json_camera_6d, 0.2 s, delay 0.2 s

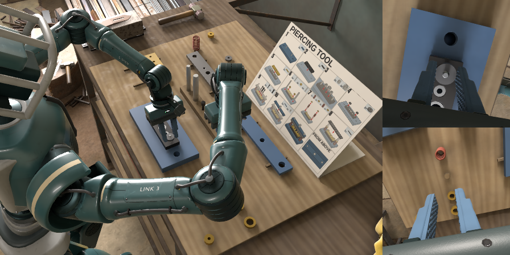R 93 18 1081, 2 65 76, 89 -35 28, 25. L -67 25 1270, 13 80 58, -89 36 -29, 26. Base. Camera 1065, -1 -65 -76
{"right": {"position": [0.093, 0.018, 1.081], "rotation": [-0.449, -0.676, 0.585, 0.894, -0.351, 0.280], "gripper": 0.025}, "left": {"position": [-0.067, 0.025, 1.270], "rotation": [0.441, 0.479, -0.759, -0.888, 0.358, -0.290], "gripper": 0.026}, "base": [0.000, 0.000, 0.000]}

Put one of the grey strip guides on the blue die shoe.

{"right": {"position": [0.093, 0.018, 1.081], "rotation": [-0.449, -0.676, 0.584, 0.894, -0.351, 0.280], "gripper": 0.025}, "left": {"position": [-0.067, 0.034, 1.280], "rotation": [0.441, 0.479, -0.759, -0.887, 0.360, -0.289], "gripper": 0.000}, "base": [0.000, 0.000, 0.000]}
